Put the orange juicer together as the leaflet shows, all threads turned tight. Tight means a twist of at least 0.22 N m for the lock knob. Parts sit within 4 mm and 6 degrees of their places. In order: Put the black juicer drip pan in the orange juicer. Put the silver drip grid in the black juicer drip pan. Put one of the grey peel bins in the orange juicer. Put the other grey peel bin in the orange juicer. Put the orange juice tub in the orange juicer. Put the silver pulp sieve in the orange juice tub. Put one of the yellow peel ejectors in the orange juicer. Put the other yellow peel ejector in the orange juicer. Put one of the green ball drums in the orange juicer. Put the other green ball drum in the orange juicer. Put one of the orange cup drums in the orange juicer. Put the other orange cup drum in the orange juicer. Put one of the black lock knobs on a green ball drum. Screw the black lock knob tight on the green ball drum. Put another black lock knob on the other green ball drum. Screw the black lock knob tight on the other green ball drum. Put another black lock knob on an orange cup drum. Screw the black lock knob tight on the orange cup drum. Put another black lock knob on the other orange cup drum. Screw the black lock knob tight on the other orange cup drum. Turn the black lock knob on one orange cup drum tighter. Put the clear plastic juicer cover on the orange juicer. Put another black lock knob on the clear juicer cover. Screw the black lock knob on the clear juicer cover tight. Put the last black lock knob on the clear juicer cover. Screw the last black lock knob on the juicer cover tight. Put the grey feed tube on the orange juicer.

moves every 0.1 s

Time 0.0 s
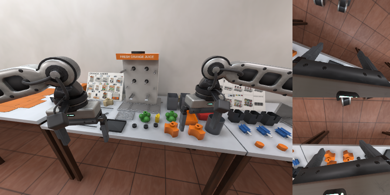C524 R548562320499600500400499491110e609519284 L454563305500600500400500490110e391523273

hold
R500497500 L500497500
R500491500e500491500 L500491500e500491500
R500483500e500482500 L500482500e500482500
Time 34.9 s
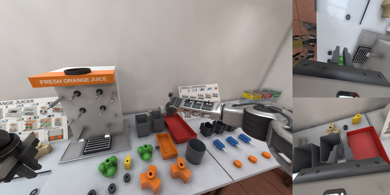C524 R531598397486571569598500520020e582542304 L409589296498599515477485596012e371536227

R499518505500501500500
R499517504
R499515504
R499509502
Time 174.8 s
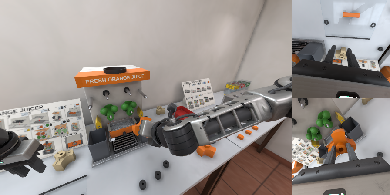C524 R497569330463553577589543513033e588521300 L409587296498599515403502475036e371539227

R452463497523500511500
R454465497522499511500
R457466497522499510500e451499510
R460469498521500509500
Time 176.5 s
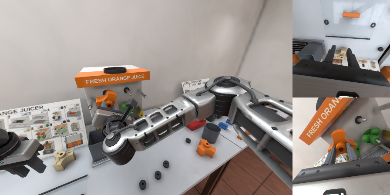C524 R462547338457499590578551538033e551523307 L409588296498599515403502475036e371539227

R496500508
R496500509
R495500509e495497499
R496499509e496497499
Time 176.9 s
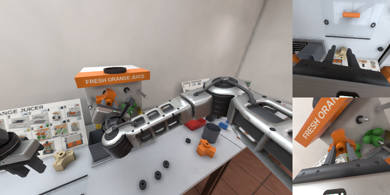C524 R459547343457499590578551537033e549523307 L409588296498599515403502475036e371539227

R494499512
R492499516
R491499519
R491499519
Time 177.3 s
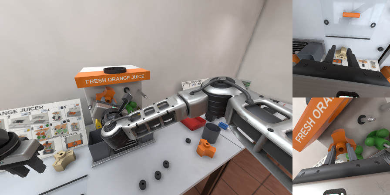C524 R456547349457500590578551537033e548524307 L409588296498599515403502475036e371539227

R492499517
R493499514
R494499510
R496499507
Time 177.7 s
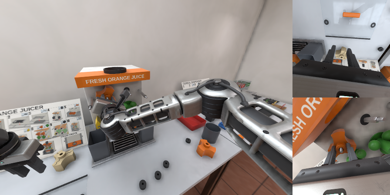C524 R453547356457500590578551537033e545525307 L409588296498599515403502475036e371539227

R498499504
hold
hold
R498499502501500500517
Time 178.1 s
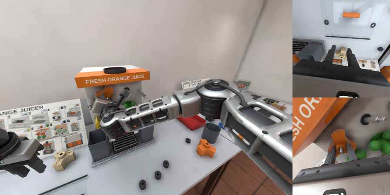C524 R453547356457500590578551537033e545525307 L409587296498599515403502475036e371539227

hold
R499500503
hold
R502502502
R507502491
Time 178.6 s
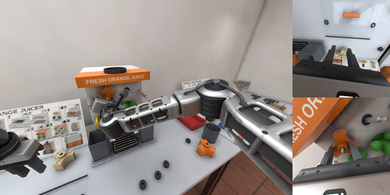C524 R453546356457499590578551537050e545525307 L409588296498599515403502475036e371539227

R514503478499500500500
R524505471496500500500e520493501
R533509473492500500500e529493501
R543517484487501499500e540495500
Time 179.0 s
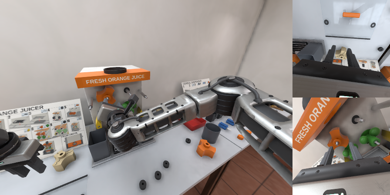C524 R464549345457507590578553533050e553523308 L409588296498599515403502475036e371539227

R550523496483501499500e549498497
R553525502481501498500
R553525504480502498500
R552525503479503498500
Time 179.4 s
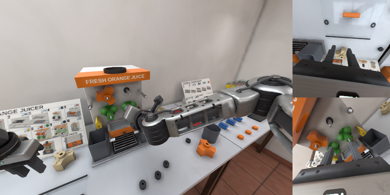C524 R484558345459529586579558518050e575522305 L409588296498599515403502475036e371539227

R552525503480503498500
R553525502480503498500
R553524502480504497500e543493475
R552524502481504497500e535493475
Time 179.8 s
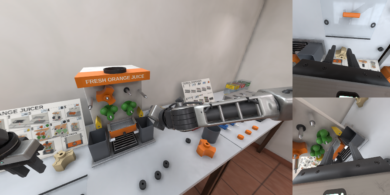C524 R509570346465558574582557495050e596521296 L409587296498599515403502475036e371539227

R552523502481504497500
R553524501480505496500
R553524501481505496500
R553523501481506496500
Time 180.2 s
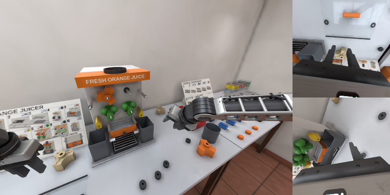C524 R532580347473578557584548474050e608521285 L409588296498599515403502475036e371539227

R553523501481506496500
R553523500481506495500
R553523500481506494500
R553522500482506494500e505504495
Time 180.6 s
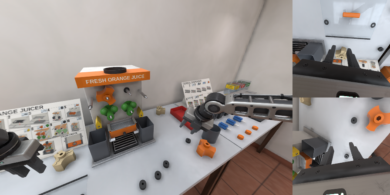C524 R555590348483592535583532455050e614523279 L409588296498599515403502475036e371539227

R553521500482506494500e502502498
R554521499482507493500e499503502
R553521499483507493500e496504506
R549523500485506493500
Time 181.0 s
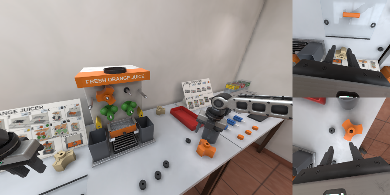C524 R578599347494599511580511441050e614525280 L409588296498599515403502475036e371539227

R542525500487505494500
R527525500491504496500
R512523500496502498500e496513507
R503515501e499512503
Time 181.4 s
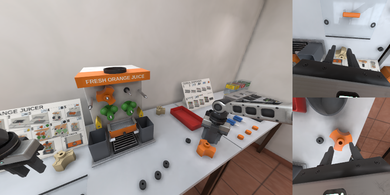C524 R588610347499600500578501437050e612529284 L409588296498599515403502475036e371539227

R501506501500500499500e500505500
hold
R500500500
hold
hold
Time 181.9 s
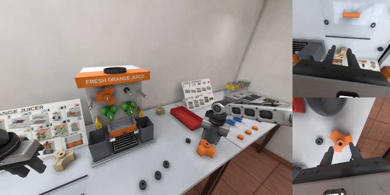C524 R588611348500600500578500437050e611531284 L409588296498599515403502475036e371539227

R498510500
R497520500500501500500
R497524501
R499520501
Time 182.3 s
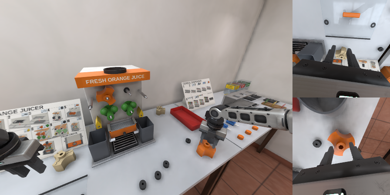C524 R587618348500600500577500437050e610534286 L409588296498599515403502475036e371539227

R500511500
R500503500
hold
hold
R500500500500500500460
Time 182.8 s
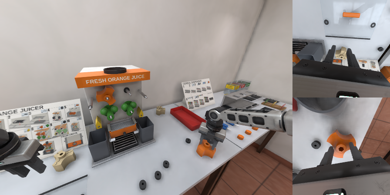C524 R587620348500600500577500437049e610535286 L409588296498599515403502475036e371539227

R500500500500500500460
R500500500500500500465
hold
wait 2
R499483500
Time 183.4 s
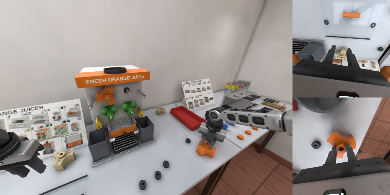C524 R587620348500600500577500437028e609535286 L409588296498599515403502475036e371539227

R496466500502500501500e507485492
R484459500507500503500e511481486
R472462498512499505500
R461466498516499508500
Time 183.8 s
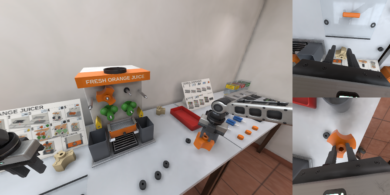C524 R579603347495599513578512438028e614529281 L409588296498599515403502475036e371539227

R454469498519499510500
R451471498520499510500
R450471498521498510500
R450471498521498510500e503496494
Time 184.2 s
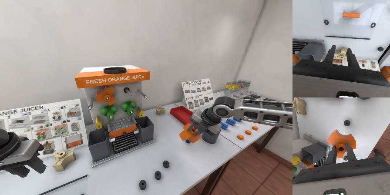C524 R557591346480589542575541448028e619528274 L409588296498599515403502475036e371539227

R451470497521499510500
R451469497521499509500
R451469497521499509500
R451469497521499509500
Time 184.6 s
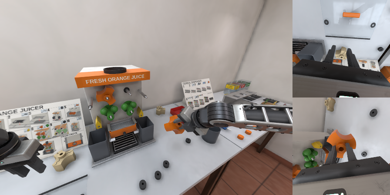C524 R536577345469568566568565466028e617527276 L409587296498599515403502475036e371539227

R452468496521499509500
R452467496521499509500
R452467496521499510500e475505528
R454468496521499510500e472506529
